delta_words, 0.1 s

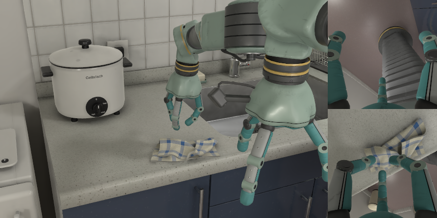R 42 456 926, -9 99 10, 65 14 -75, 31, tips 0 -24 147, 20 12 146, -20 12 146. L 165 323 486, 0 100 0, -37 0 93, 142, tips 0 82 147, 71 -41 147, -71 -41 147. Camera 1398, 0 41 91, 100 0 0

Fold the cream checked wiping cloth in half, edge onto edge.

R right 5 down 11 away 12 tipnear 2 cw 7 tipright 2 open 32t500481500i517509500m483510500 L right 0 tipaway 0
